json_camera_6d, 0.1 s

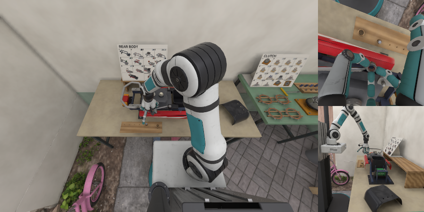R -73 39 829, -2 56 83, -80 -50 32, 20, tips 0 -19 133, 112 -36 129, 12 15 133, -9 13 132, -57 -19 147. Base. Head 0 57. Camera 906, 0 -54 -84
{"arm": {"position": [-0.073, 0.039, 0.829], "rotation": [-0.596, 0.656, -0.464, -0.803, -0.502, 0.322], "gripper": 0.020, "thumb": [0.000, -0.019, 0.133], "index": [0.112, -0.036, 0.129], "middle": [0.012, 0.015, 0.133], "ring": [-0.009, 0.013, 0.132], "little": [-0.057, -0.019, 0.147]}, "base": [0.000, 0.000, 0.000], "head": [0.001, 0.996]}

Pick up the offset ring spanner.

{"arm": {"position": [-0.075, 0.030, 0.834], "rotation": [-0.637, 0.633, -0.440, -0.771, -0.536, 0.343], "gripper": 0.005, "thumb": [0.000, 0.000, 0.117], "index": [0.112, -0.036, 0.129], "middle": [0.001, 0.000, 0.119], "ring": [-0.001, 0.001, 0.121], "little": [-0.056, -0.018, 0.147]}, "base": [0.000, 0.000, 0.000], "head": [0.001, 0.996]}
